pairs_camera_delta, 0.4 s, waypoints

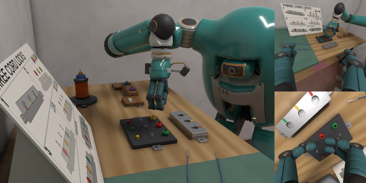R 65 51 779, -2 98 18, -36 16 -92, 18, tips 0 -18 129, 12 17 130, -12 17 130. L 385 -47 559, -90 26 35, 24 -36 90, 126, tips 0 75 145, 12 -74 147, -12 -74 147. Base. Camera 338, -2 -96 -29

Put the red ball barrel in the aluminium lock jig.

R: position x=+0 y=+52 z=+6 rotation rx=+5.9 ry=+0.4 rz=-1.6 grip=+1 thumb thumb_x=+0 thumb_y=+0 thumb_z=+0 index index_x=+0 index_y=-1 index_z=+0 middle middle_x=+0 middle_y=-1 middle_z=+0 | L: position x=+0 y=+0 z=+0
